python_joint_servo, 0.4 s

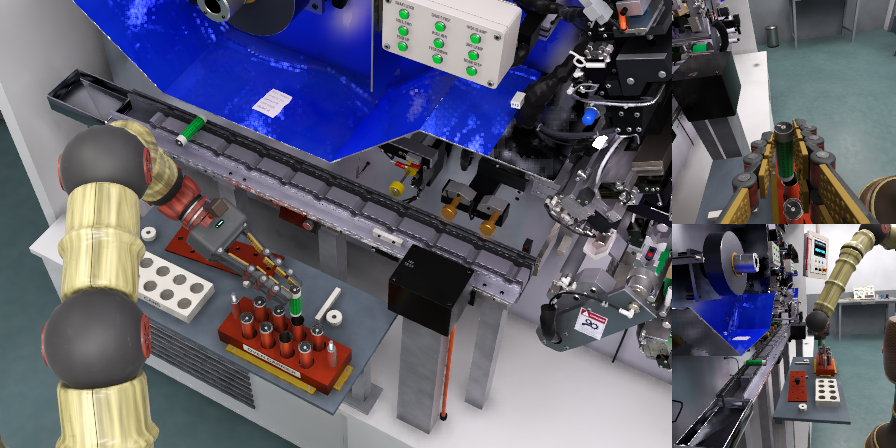R joints -52 44 27 75 -46 89 -23, 493 268 173, 22 -89 -41, -98 -21 -6, 19. Torso joints 260. Base. Camera -29 -457 1428, 42 47 -78, 73 -68 -2
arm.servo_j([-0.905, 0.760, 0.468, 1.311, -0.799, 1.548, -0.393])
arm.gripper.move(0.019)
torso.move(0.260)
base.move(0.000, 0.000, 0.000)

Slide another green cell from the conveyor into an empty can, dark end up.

arm.servo_j([-0.925, 0.810, 0.474, 1.301, -0.853, 1.576, -0.443])
arm.gripper.move(0.000)
